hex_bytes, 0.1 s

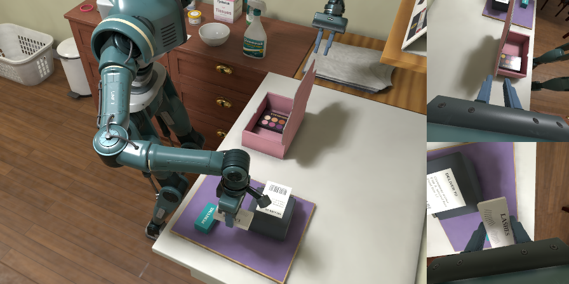R 42 900 576, 0 100 0, -39 0 -92, 49. L 366 772 1161, -27 80 -53, -89 0 45, 24. Base. Camera 1027, -1 73 69, 100 1 0

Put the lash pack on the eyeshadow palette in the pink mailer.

7EC6C180A7EC80F62A95A800800800800800800C89800800800
